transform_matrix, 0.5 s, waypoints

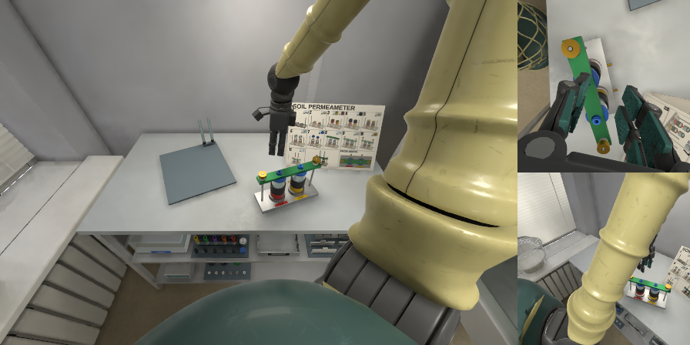R 518 -461 258, 0 1 -100, 67 -74 0, 44. Head -39 45. Camera 113 -52 706, 55 -44 -71, -63 -78 0
matrix: 0.745 0.667 0.003 0.518 0.667 -0.745 0.008 -0.461 0.008 -0.004 -1.000 0.258; gripper: 0.044
head: -0.678 0.792

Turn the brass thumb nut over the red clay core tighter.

matrix: 0.394 0.919 -0.005 0.505 0.919 -0.394 0.015 -0.398 0.011 -0.010 -1.000 0.244
head: -0.675 0.791
